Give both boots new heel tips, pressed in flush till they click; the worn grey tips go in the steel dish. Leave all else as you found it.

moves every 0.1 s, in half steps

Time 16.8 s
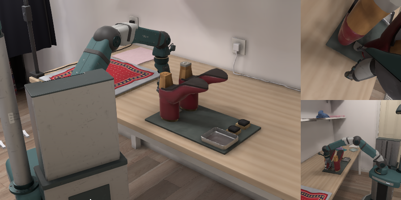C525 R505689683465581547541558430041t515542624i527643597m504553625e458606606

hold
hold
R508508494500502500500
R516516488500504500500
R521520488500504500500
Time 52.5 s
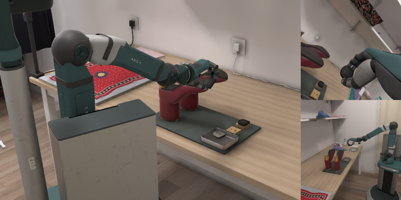C525 R545643590546579540560439552033t515522624i521570625m504571625e447579500

B565500501
B568500500
B568500500
B565500500
B561500501
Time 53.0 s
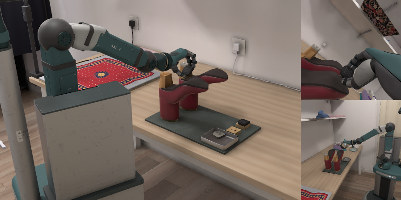C525 R529643622546579540559439552033t515522624i521570625m504571625e431579531

B556500500
B548500500
B539500500
B529500500
B517500500
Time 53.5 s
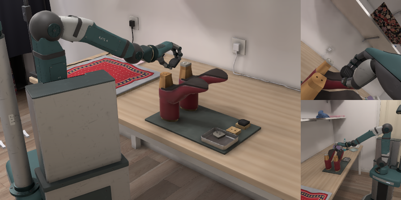C525 R518643643546579540559439552033t515522624i521570625m504571625e420579552

hold
hold
hold
hold
hold
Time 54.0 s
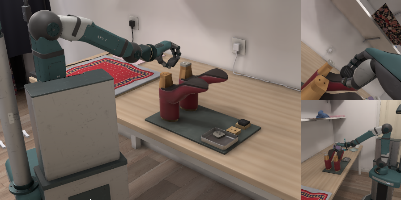C525 R517643644546579540559439552033t515522624i521570625m504571625e419579553

hold
R503504500491500511500
R506508501482500523500
R506508501477500526500
R504508499475500527500
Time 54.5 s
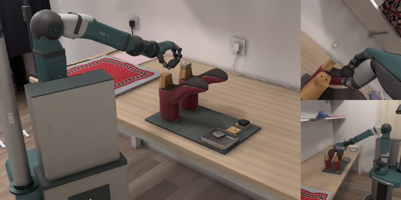C525 R518644644536588531567453558033t515522624i521570626m504571625e420579555

R504508499476500529500
R507510500476502529500
R507510500477500526500
R507510500477500526500
R507512500478502528500
